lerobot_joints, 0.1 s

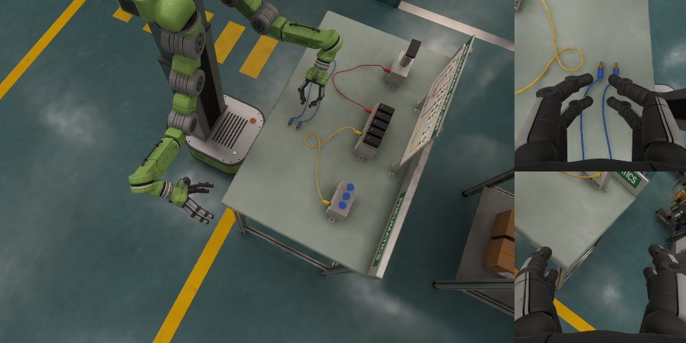R joints 83 18 9 86 117 -141 40, 342 -589 131, 81 24 -53, 50 -75 43, 126, tips 18 -74 147, 18 74 147, -18 74 147, -18 -74 147. L joints -6 -18 72 54 81 -121 59, 492 -9 106, 3 -64 -77, -100 -4 -1, 20, tips 18 18 147, 18 -18 147, -18 -18 147, -18 18 147. Torso joints 747. Base. Camera 648 -762 1361, -15 28 -95, 89 46 -1
{"right_j1.pos": 82.8, "right_j2.pos": 18.1, "right_j3.pos": 8.7, "right_j4.pos": 86.4, "right_j5.pos": 117.5, "right_j6.pos": -141.4, "right_j7.pos": 40.4, "right_grip.pos": 100, "right_thumb_x.pos": 18.4, "right_thumb_y.pos": -73.8, "right_thumb_z.pos": 146.7, "right_index_x.pos": 18.4, "right_index_y.pos": 73.7, "right_index_z.pos": 146.7, "right_middle_x.pos": -18.4, "right_middle_y.pos": 73.7, "right_middle_z.pos": 146.7, "right_ring_x.pos": -18.4, "right_ring_y.pos": -73.7, "right_ring_z.pos": 146.7, "left_j1.pos": -6.2, "left_j2.pos": -18.0, "left_j3.pos": 71.7, "left_j4.pos": 53.8, "left_j5.pos": 81.4, "left_j6.pos": -121.3, "left_j7.pos": 58.9, "left_grip.pos": 16, "left_thumb_x.pos": 18.4, "left_thumb_y.pos": 18.0, "left_thumb_z.pos": 147.0, "left_index_x.pos": 18.4, "left_index_y.pos": -17.6, "left_index_z.pos": 146.6, "left_middle_x.pos": -18.4, "left_middle_y.pos": -18.1, "left_middle_z.pos": 146.7, "left_ring_x.pos": -18.4, "left_ring_y.pos": 18.2, "left_ring_z.pos": 146.5, "t1.pos": 746.7, "forward.pos": 0.0, "left.pos": 0.0, "turn_left.pos": 0.0}

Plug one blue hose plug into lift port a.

{"right_j1.pos": 82.8, "right_j2.pos": 18.1, "right_j3.pos": 8.7, "right_j4.pos": 86.4, "right_j5.pos": 117.5, "right_j6.pos": -141.4, "right_j7.pos": 40.4, "right_grip.pos": 100, "right_thumb_x.pos": 18.4, "right_thumb_y.pos": -73.8, "right_thumb_z.pos": 146.7, "right_index_x.pos": 18.4, "right_index_y.pos": 73.6, "right_index_z.pos": 146.7, "right_middle_x.pos": -18.4, "right_middle_y.pos": 73.6, "right_middle_z.pos": 146.7, "right_ring_x.pos": -18.4, "right_ring_y.pos": -73.6, "right_ring_z.pos": 146.7, "left_j1.pos": -7.1, "left_j2.pos": -17.5, "left_j3.pos": 70.3, "left_j4.pos": 53.9, "left_j5.pos": 80.1, "left_j6.pos": -119.5, "left_j7.pos": 58.0, "left_grip.pos": 16, "left_thumb_x.pos": 18.4, "left_thumb_y.pos": 18.0, "left_thumb_z.pos": 147.0, "left_index_x.pos": 18.4, "left_index_y.pos": -17.7, "left_index_z.pos": 146.5, "left_middle_x.pos": -18.4, "left_middle_y.pos": -18.0, "left_middle_z.pos": 146.7, "left_ring_x.pos": -18.4, "left_ring_y.pos": 18.8, "left_ring_z.pos": 146.5, "t1.pos": 746.7, "forward.pos": -0.1, "left.pos": 0.0, "turn_left.pos": 0.0}
